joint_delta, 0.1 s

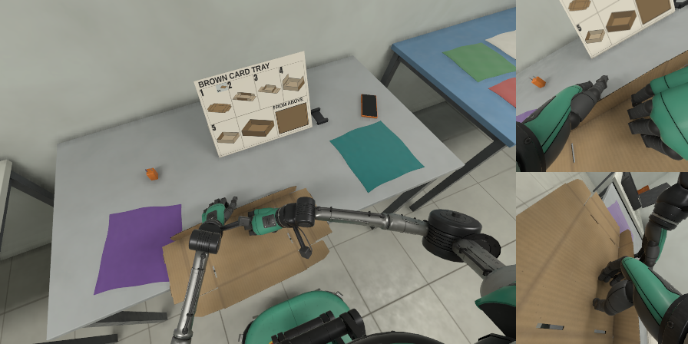R joints 44 29 -70 98 47 -46 -27, 444 38 818, 30 -2 -95, 14 99 2, 39, tips 11 22 125, 21 73 124, 4 78 127, -12 75 122, -28 77 109. L joints 16 29 -27 103 25 -62 35, 499 133 833, -2 -25 -97, -100 3 1, 0, tips 64 -96 80, 23 -81 105, 5 -84 111, -13 -78 106, -32 -68 91. Torso joints 313. Base. Camera 201 111 1601, 49 -15 -86, -34 -94 -4

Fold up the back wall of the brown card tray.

R480499489503416510526503t504498499i500505502m500497498l500500500 L487503501520487493512500t500500499i500500500m500500500r500500500l502504498 B500500500
